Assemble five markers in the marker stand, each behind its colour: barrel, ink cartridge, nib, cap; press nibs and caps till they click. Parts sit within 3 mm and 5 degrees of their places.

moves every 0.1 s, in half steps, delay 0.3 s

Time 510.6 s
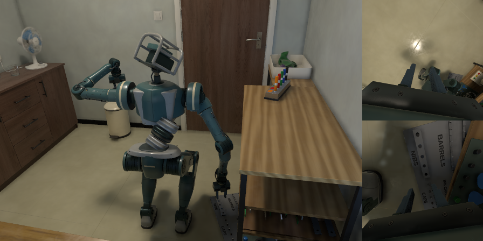C527 R551833595500600500599500516044e550710567 L380668697500600510599499515036e329648647

R500542500e500540500 L500542500e500542500
R500542500e500540500 L500542500e500542500
R500540500e501540498 L500540500e500542500
R500540500e500540497 L500540500e502542501
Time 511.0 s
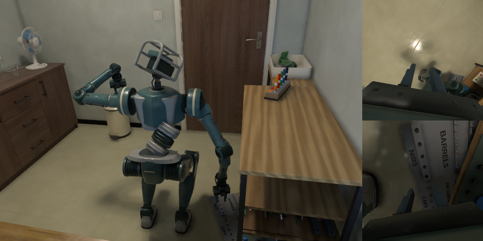C527 R551843595500600500599500516044e550719568 L380678697500600510599499515036e329657647

R500536500e502538494 L500536500e502544504
R500530500e504532490 L500530500e502544510
R500522500e504524493 L500522500e502532507
R500514500e501514498 L500514500e502516501
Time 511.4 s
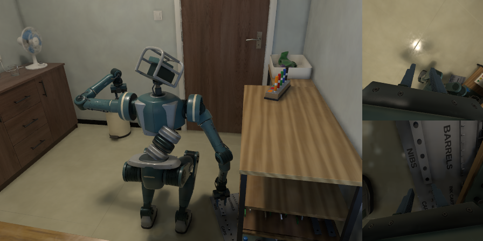C527 R551850595500600500599500516044e550726567 L380685697500600510599499515036e329664647

L500506500e500504500
hold
hold
hold
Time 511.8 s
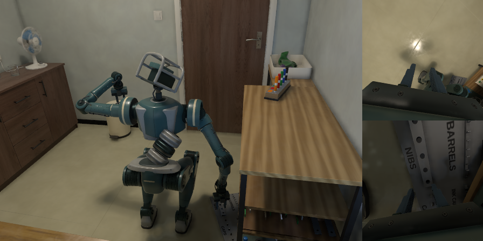C527 R551855595500600500599500516044e551731566 L380690697500600510599499515036e329671648

R508520497502502501500
R517536493
R519542493500502500500
R517538493500502500500
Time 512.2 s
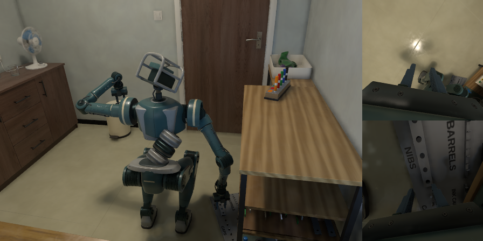C527 R552857594500600500599500515044e550732567 L380691697500600510599499515036e329671648

R510534495
R504528498
R500524500
R503520500
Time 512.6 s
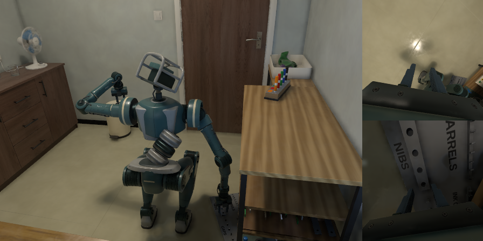C527 R555864593500600500599500514044e550736574 L380691697500600510599499515036e329671648

R498520499
R500518500
R503512503
hold
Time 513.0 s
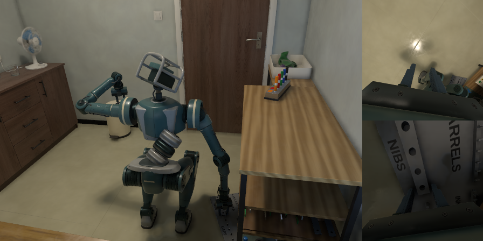C527 R556869593500600501599500514044e548740581 L380691697500600510599499515036e329671648

hold
R497502500
hold
hold
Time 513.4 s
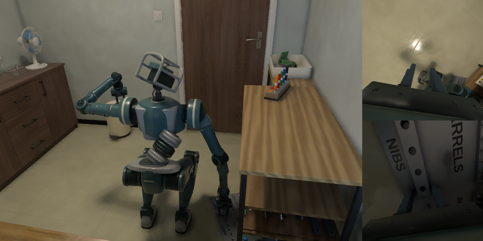C527 R555870593500600500599500514043e547741585 L379691697500600510599499515036e329671648

R497502500
hold
hold
R497500500
R497498500
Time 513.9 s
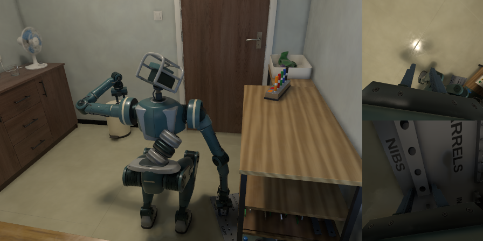C527 R555870593500600500599500514044e548741584 L379691697500600510599499515036e329671648

R497496500
hold
R504498501
hold
R502500501500500500460
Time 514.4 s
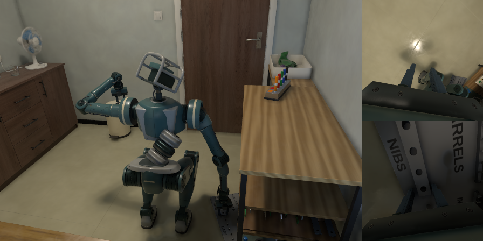C527 R555870593500600500599500514044e548741583 L380691697500600510599499515036e329671648

R500500500500500500460
R500500500500500500461
hold
hold
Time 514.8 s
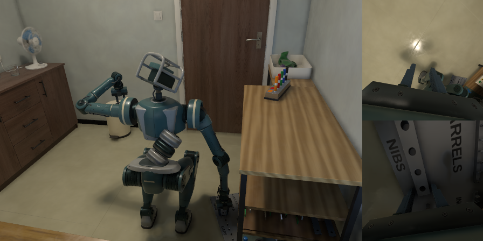C527 R555870593500600500599500514035e548741583 L380691697500600510599499515036e329671648

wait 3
B500501500
B500504500
B500508500
B500513500
B501517500
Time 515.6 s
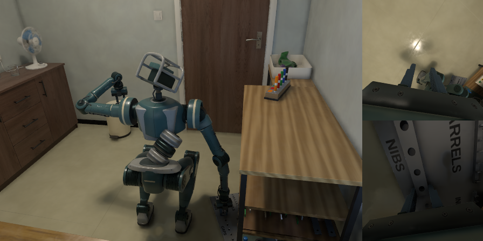C527 R556870593500600500599500515030e548741583 L379691697500600510599499515036e329671648

B501521500
B501525500
B500528500
B500531500
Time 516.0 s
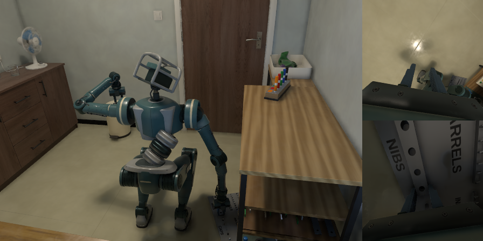C527 R551870594500600500599500514030e543741584 L375691698500600510599499515036e324671649

B501533500
R489500504500500503500 B501536500
B501537500
B501538500
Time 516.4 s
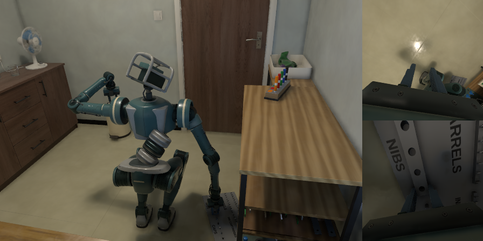C527 R538870597500600500599500514030e528741588 L361691701500600510599499515036e309671653

B501538500
B501537499
B501537499
B501536500
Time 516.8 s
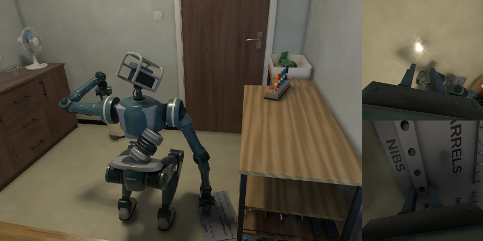C527 R522870601500600500599500514030e512741592 L346691705500600510599499515036e293671656

B501534500
B500531500
B500528500
B501525500
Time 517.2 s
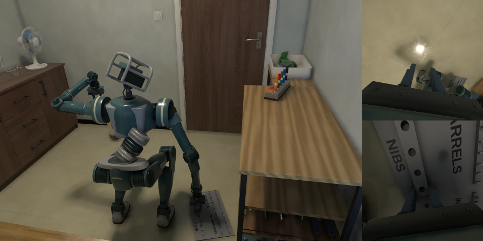C527 R506870604499600500599501514030e497741595 L330691708500600510599499515036e278671660

B501522500
B500518500
B500513500
B500509500
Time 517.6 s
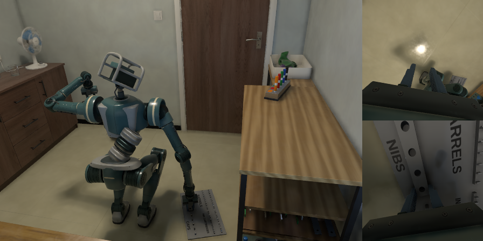C527 R495870607499600500599501514030e488741597 L320691711500600510599499515036e269671662

hold
hold
hold
hold
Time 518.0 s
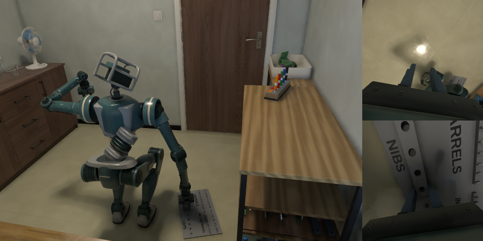C527 R489870608500600500599500514030e482741598 L313691712500600510599499515036e263671663

R500500500500500500510
R500500500500500500507
hold
hold
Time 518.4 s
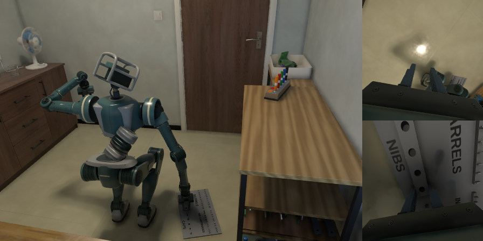C527 R489870608500600500599500514030e482741598 L314691712500600510599499515036e263671663

hold
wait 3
R501502498500502500500
R503504497500502500463
hold
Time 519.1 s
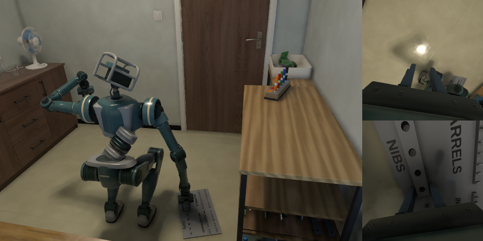C527 R489870608500600500599500514037e482741598 L313691712500600510599499515036e263671663

hold
hold
hold
hold
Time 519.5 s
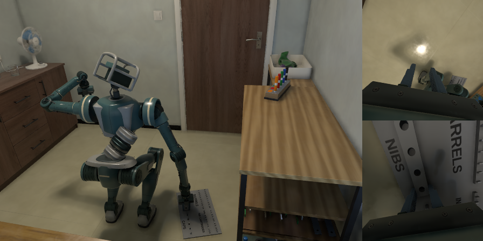C527 R489870608500600500599500513030e481741599 L313691712500600510599499515036e263671663

hold
R500498500500500503500
R500494500499500504500
R497490500499500507500
R497482500499500510500
R497476500499500513500
R496476499498500514500
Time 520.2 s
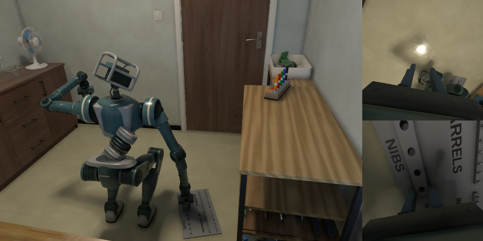C527 R489870608499600500599501513030e482741599 L314691712500600510599499515036e263671663

R496478499499500513500
R493472499497502516500
R494468500497502519500
R496466502497502519500
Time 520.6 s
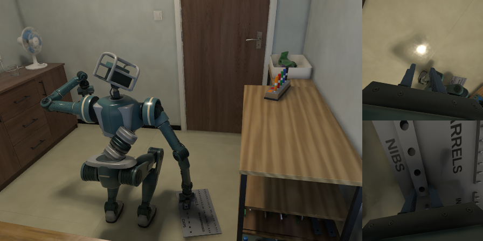C527 R489866607490600499599510513030e488737596 L314691712500600510599499515036e263671663

R497462500496500520500
R499460502496500523500
R502462501497502521500
R503462503497502521500
